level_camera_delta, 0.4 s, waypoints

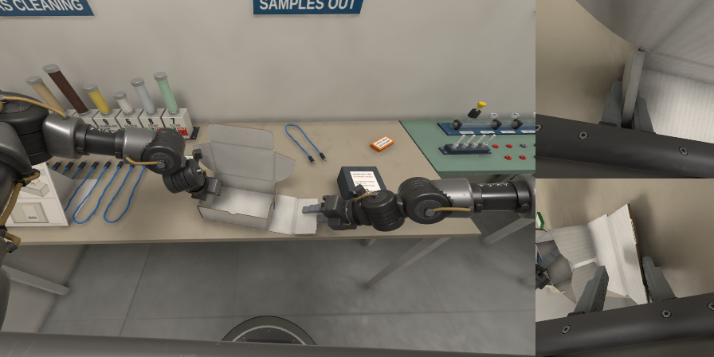R 134 556 335, -63 69 36, 69 71 -14, 45. L -187 565 436, 9 88 47, 98 0 -20, 9. Base. Head 2 49. Camera 592, 0 76 65, 100 0 0

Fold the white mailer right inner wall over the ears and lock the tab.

R456482511500500500500 L500514500498500500491 B500500499
